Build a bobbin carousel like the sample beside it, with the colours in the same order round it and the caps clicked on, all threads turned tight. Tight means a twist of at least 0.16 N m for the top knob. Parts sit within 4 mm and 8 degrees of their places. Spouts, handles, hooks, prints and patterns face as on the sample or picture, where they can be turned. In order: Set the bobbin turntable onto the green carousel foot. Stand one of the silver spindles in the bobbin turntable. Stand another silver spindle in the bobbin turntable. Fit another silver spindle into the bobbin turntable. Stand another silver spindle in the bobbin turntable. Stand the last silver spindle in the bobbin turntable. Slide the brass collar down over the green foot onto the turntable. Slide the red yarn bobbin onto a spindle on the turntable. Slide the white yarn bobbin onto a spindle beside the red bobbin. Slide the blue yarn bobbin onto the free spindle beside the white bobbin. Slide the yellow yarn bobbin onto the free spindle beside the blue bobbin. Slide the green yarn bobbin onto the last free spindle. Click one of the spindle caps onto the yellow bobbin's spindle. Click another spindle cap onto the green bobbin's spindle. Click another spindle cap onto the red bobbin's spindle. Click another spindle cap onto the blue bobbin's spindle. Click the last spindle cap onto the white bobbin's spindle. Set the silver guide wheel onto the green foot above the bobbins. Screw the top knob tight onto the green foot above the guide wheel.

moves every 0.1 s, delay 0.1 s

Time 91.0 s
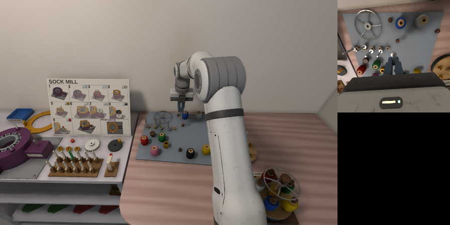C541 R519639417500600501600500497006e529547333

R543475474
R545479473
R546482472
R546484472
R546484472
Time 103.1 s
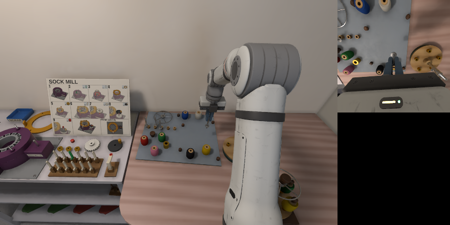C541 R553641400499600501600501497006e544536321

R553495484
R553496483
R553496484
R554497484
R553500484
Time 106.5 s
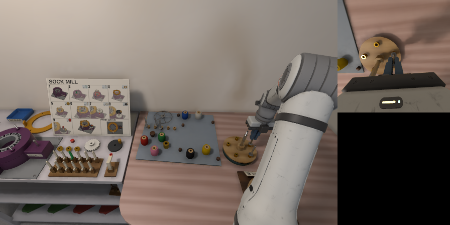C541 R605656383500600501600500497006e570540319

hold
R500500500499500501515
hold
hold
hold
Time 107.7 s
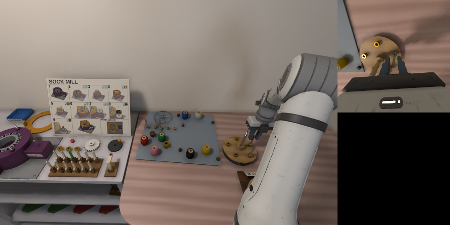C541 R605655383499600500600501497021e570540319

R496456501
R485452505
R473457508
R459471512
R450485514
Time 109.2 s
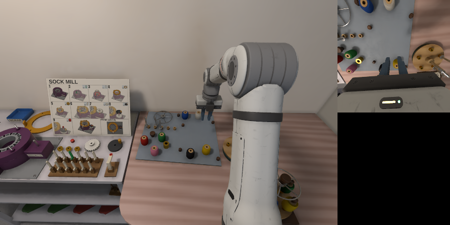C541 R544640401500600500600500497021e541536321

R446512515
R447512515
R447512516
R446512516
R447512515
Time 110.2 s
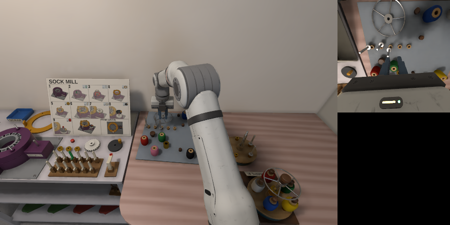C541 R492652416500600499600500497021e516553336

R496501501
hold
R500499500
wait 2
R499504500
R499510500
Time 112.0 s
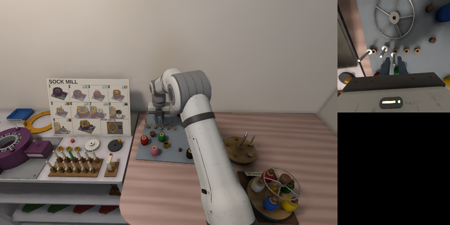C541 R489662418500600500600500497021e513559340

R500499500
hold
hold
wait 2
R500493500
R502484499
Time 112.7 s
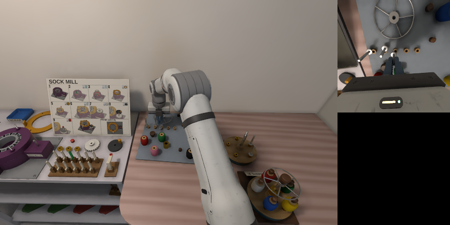C541 R489662417500600500600500496006e513559340

R509472495
R520466490
R533471483
R544481477
R549490474
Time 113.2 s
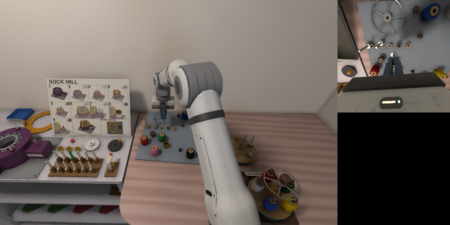C541 R496650414500600500600500496006e519549334

R550494474
R550497474
R550498474
R550499474
R549499474
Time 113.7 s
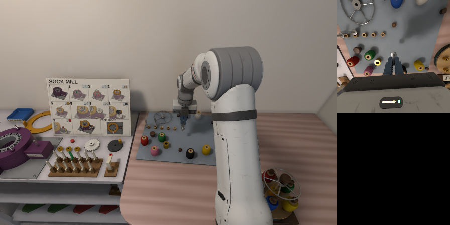C541 R522647400499600500600501496006e531537323

R549499474
R550498474
R550498474
R550499474
R550499474
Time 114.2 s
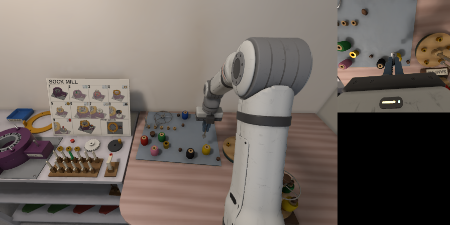C541 R548646386499600500600501496006e543531314

R550499474
R549500474
R546501476
R539503480
R530504485
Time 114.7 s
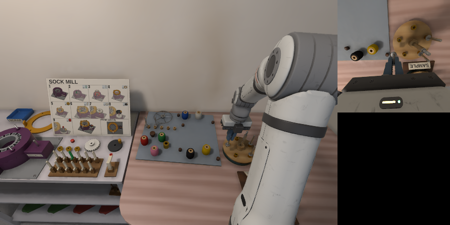C541 R573646373499600500600501496006e552528306

R518505490
R508504495
R502502499
hold
R500500500
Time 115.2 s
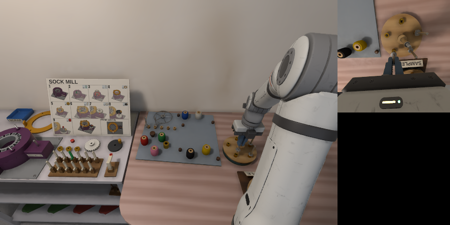C541 R582648368500600500600500496006e556528305

R500500500
hold
hold
R500500500
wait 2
R500505499
R499509498
R499511498
R500510499
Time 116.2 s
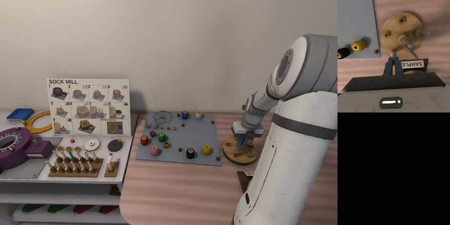C541 R582651368500600500600500496006e557528306

R500511500
R500512500
R500513500
R500513499
R500510499
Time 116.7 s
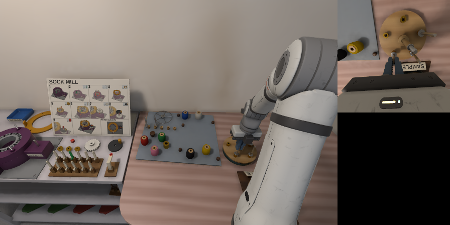C541 R582656368500600500600500496006e558530309

hold
R499502499
R500500499
R500499499
hold
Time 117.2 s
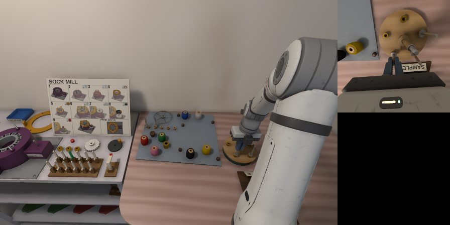C541 R582657368500600500600500496006e558530309

hold
hold
R499500500500500500515
hold
hold
hold
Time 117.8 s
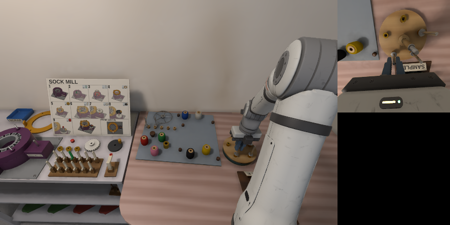C541 R582657368500600500600500496016e558530309

hold
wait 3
R500492500
R500483500
R497468502
R492460505
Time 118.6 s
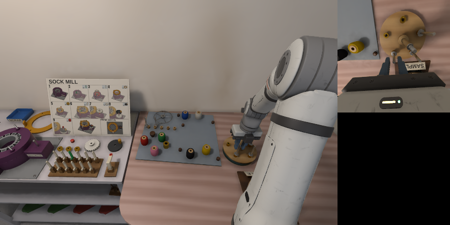C541 R582653368500600500600500496021e557529307

R477464513
R462476521
R453490526
R451499527
R451505527
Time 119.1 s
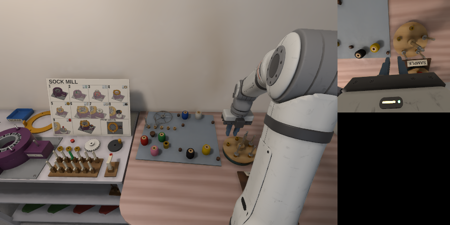C541 R568639376500600500600500496021e549526303

R450508528
R450509528
R451509527
R451508527
R451508527
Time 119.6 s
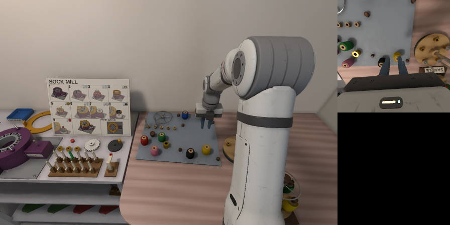C541 R542642390500600500600500496021e540531314

R451508527
R451509527
R451509528
R451509528
R451508527
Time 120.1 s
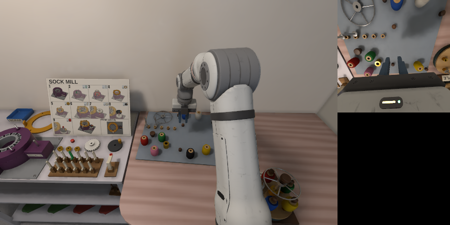C541 R517647405500600500600500496021e529540326

R451508527
R451508527
R453508526
R461507522
R470505516
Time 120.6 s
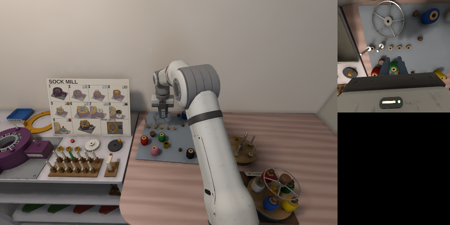C541 R491651419500600499600500496021e516555338

R481503510
R490501505
R497500502
R499500501
hold
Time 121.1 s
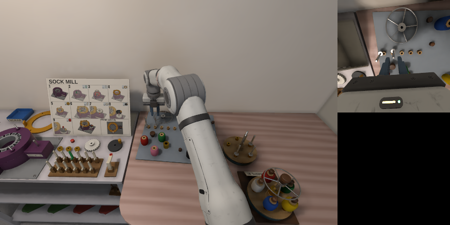C541 R482652424500600500600500496021e511562342

hold
hold
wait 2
R500504500
R500509499
R500517499
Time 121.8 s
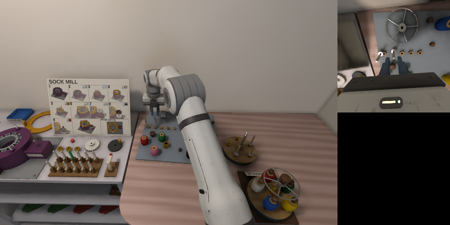C541 R482653424500600500600500496021e511563342

R500521499
R500519499
R500512500
R500504500
hold
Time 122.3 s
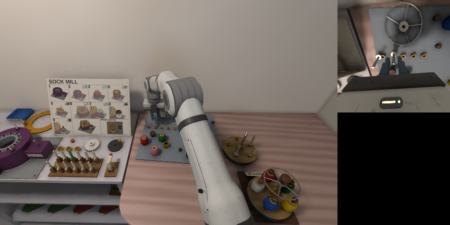C541 R482662424500600500600500496021e510566344

hold
R500500500500500500479
hold
hold
hold
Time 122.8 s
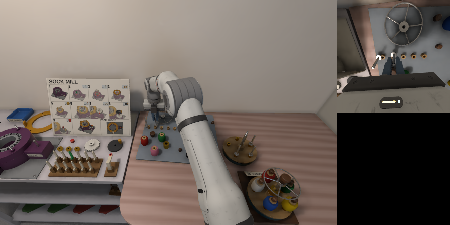C541 R482662424500600500600500496007e510566344

hold
hold
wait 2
R500492500
R501484499
R508472498
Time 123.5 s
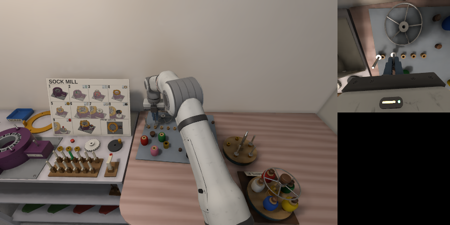C541 R482660424500600500600500496006e510566343

R517465495
R532468492
R545478488
R552488486
R553494486
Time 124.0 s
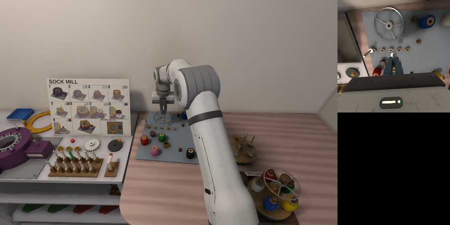C541 R497646420500600500600500496006e517554338

R553499485
R553501486
R553501486
R553501486
R553501486
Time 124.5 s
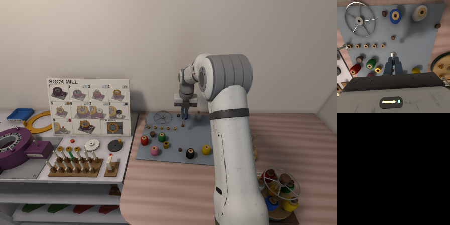C541 R524646413500600500600500496006e531545332

R554502485
R554501485
R553501486
R553501486
R553502486
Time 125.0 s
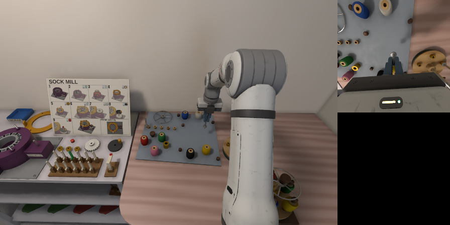C541 R552647405500600500600500496006e544540327

R553501486
R553501486
R552501486
R550502487
R542501489
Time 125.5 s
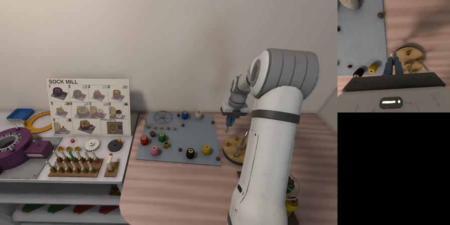C541 R580648398500600500600500496006e556539323

R532501492
R519500495
R509500497
R503500499
R501500499
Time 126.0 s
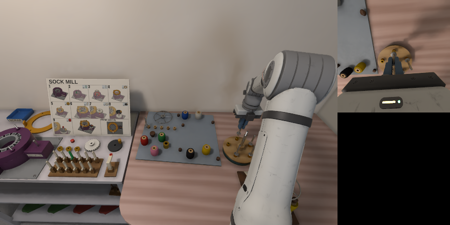C541 R592649394500600500600500496006e563540322

hold
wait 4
R500504499
R499508498
R499510498
R500509499
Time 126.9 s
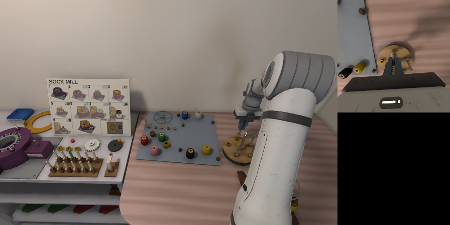C541 R592650394500600500600500496006e563540323

R500511500
R500513500
R500513499
R500514499
hold
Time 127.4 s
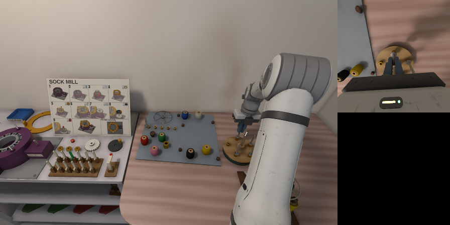C541 R592655394500600500600500496006e564542325

hold
R500503500
R500500500
hold
hold
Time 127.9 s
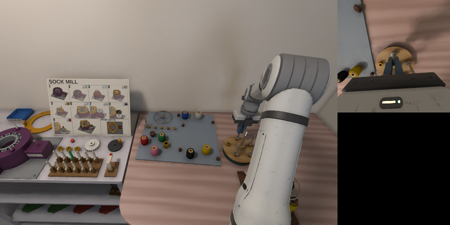C541 R592656394500600500600500496006e564543325

R500500500500499500515
hold
R500500500500500500500
hold
hold
hold
